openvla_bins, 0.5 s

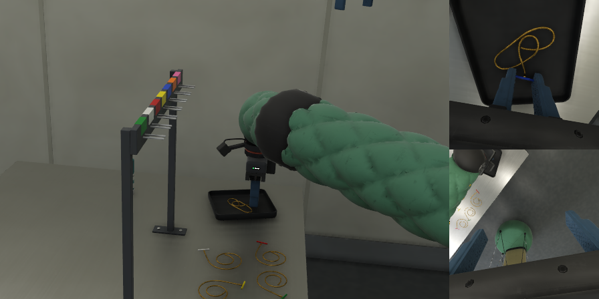R 285 -323 1235, -5 93 37, 67 -24 70, 110. L 73 122 1392, -5 93 37, 11 -36 93, 24. Camera 647, 5 -93 -37

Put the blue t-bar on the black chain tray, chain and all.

128 128 128 128 128 128 255 129 130 128 129 128 128 87
